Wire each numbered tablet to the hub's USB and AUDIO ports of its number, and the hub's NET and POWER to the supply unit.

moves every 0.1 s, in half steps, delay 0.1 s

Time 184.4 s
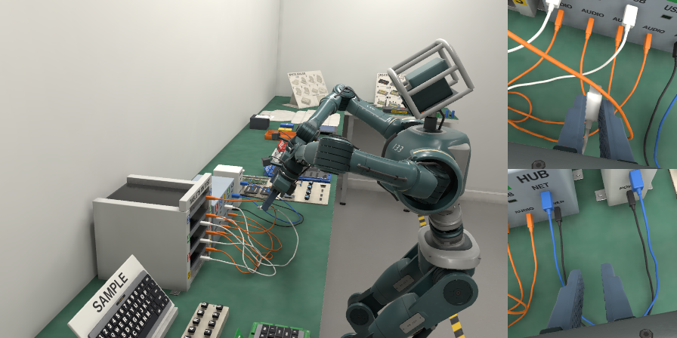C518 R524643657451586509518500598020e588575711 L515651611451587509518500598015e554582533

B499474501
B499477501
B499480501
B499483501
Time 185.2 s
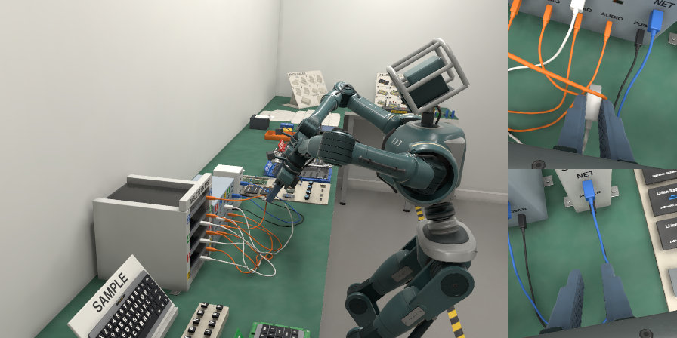C518 R527643673451587509518500598020e592575728 L519651627451587509517500598015e558582551

hold
hold
R500502502 L491496504
R501504504 L480490512
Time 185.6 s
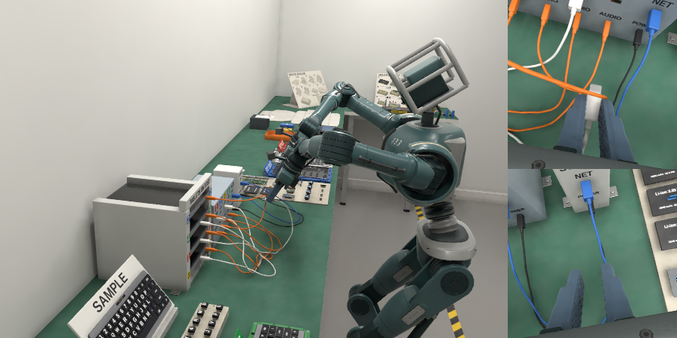C518 R527643673451586509518500598020e592575729 L519651627451587509517500598015e558582552

R501506504 L460490517
R501506504500502500500 L443494520500502500500
R501506506 L427502523
R501506506 L417510525
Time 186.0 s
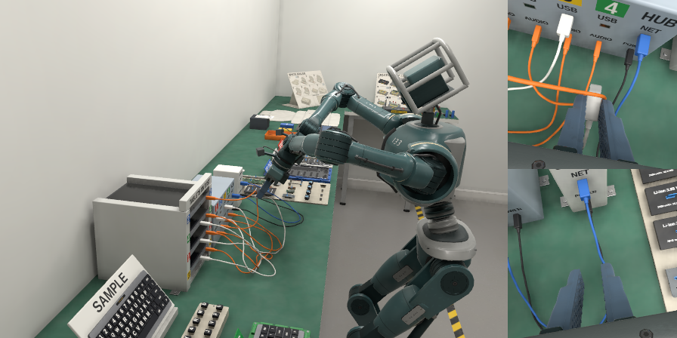C518 R527644674451586509518500598020e592576729 L508649631451587509518500598015e557583556

R501506506 L425522522500502502500
R501506506500502500500 L442528517
R503506504 L463526509502502502500
R503504504 L480520504
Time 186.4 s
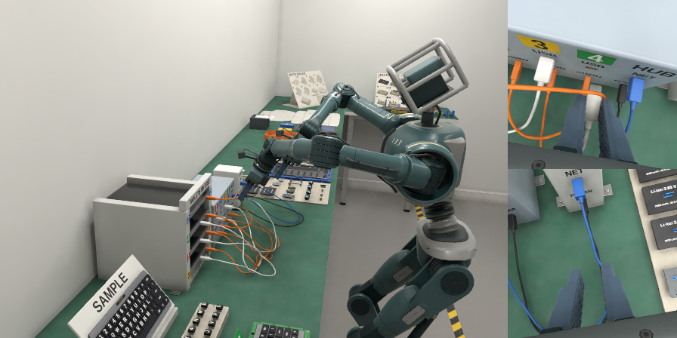C518 R528646675451586510519500598020e592576730 L494654635451587510519500598015e554589564

L492512501
hold
hold
hold
L499500496
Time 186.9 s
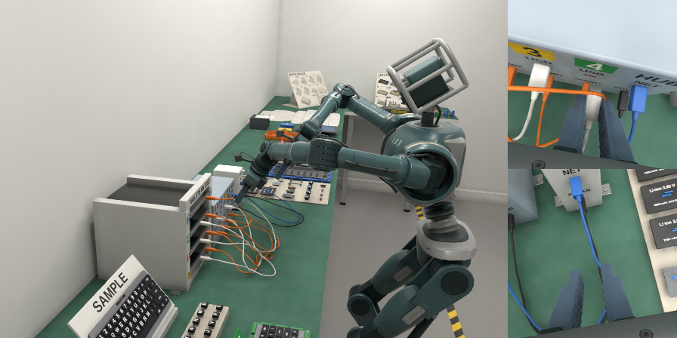C518 R528646676451586510519500598020e593576731 L492656635451586510519499598015e553591565

L495500493500500502500
L492500491501500504500
L491502494
L487502498500500502500
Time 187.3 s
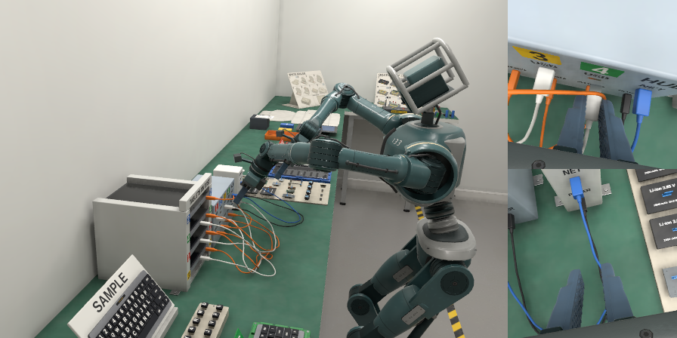C518 R528646676451586510519500598020e593576731 L491656634449585511520499598015e553591564

L482500501
L480500504
L474500505500498502500
L469500506
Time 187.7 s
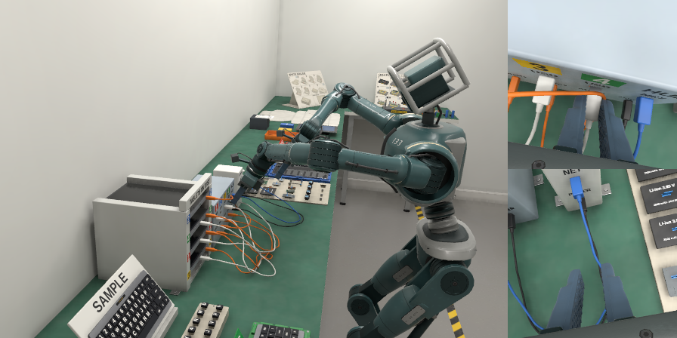C518 R528646675451586510519500598020e593576731 L489656634450586510519500598015e553592565

R496504501 L467500506501500506500
L467502506
L472502505
L488500502501500506500
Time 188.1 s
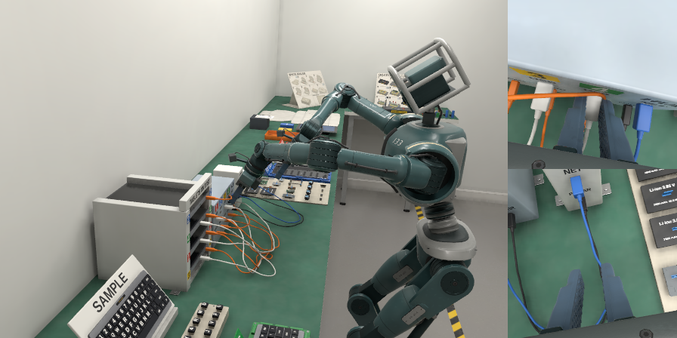C518 R528646675450586510519500598020e593576731 L487656634450586509519500598015e552592567

L500500500501500504500
L502500500
L502500500
hold
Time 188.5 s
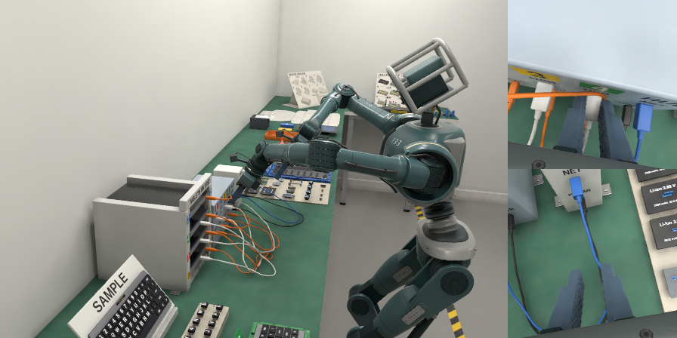C518 R528646676451587510519500598020e592576731 L487657634449585510519500598015e552592566

hold
L502500500502500500510
hold
hold
hold
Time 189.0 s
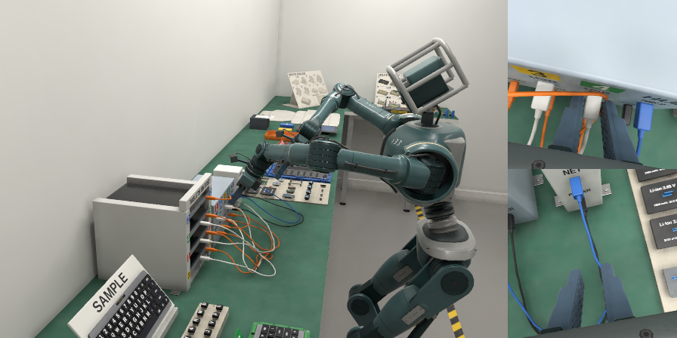C518 R528646675451586510519500598020e593576731 L487657634449585511519499598024e553592565

R500500502500502500500 L502496500
R504498501500506500500 L506490499
R509494503500510500520 L515480495498500500515
R511490506500516500500 L529472491e509472482
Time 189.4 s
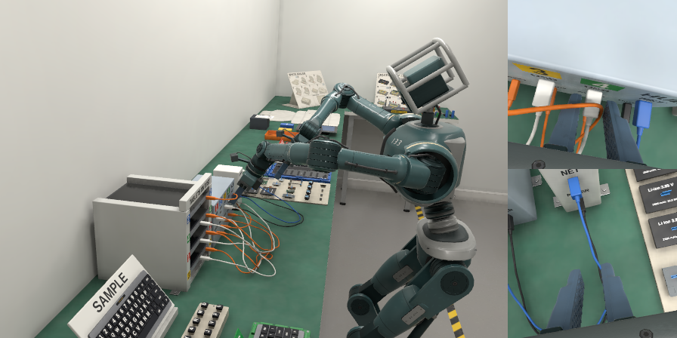C518 R528646676451586511521500598020e593576730 L488656634449585511519499598025e553591565

R514486510500524500500 L546466484500500498500e513466469
R518482511500530500500 L559462475e517466458
R523482512500532500500 L570462471500500498500
R523482512500532500500 L578466468
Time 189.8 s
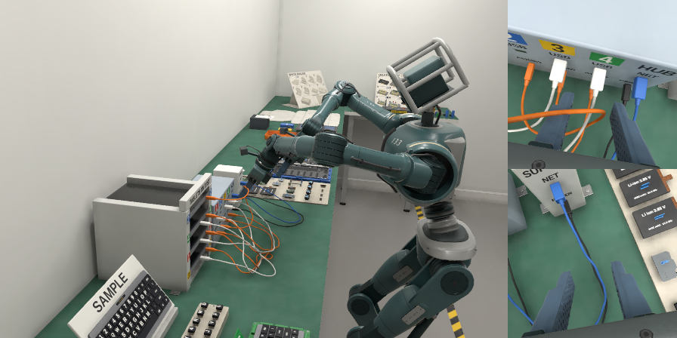C518 R531643678454587519538500593040e593574729 L497648631449586510519500598040e556585558

R523482512500532500500 L579466465498500498500
R523480512502532500500 L579468465
R520482511502530500500 L574470468499500496500
R518486509500526500500 L564474472
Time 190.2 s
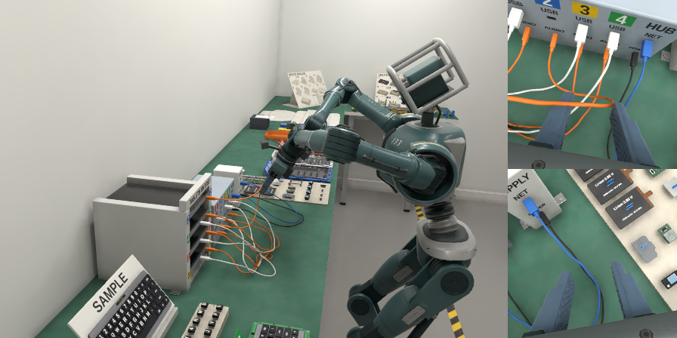C518 R536639680460586530559500581040e593570727 L515641624450586510519500598040e561579547

R513490506500518500500 L549482479
R509492504500512500500 L532488486
R505496503500508500500 L517494491498500498500
hold
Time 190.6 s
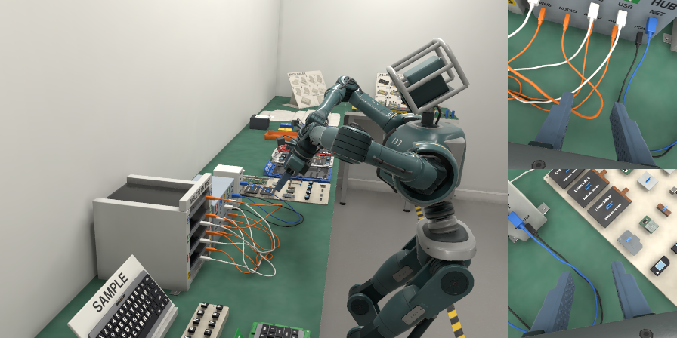C518 R540636682464587535571500571040e594569726 L526636619451587510520500598040e565577541

L502500502
Le502492502
L500500500
hold
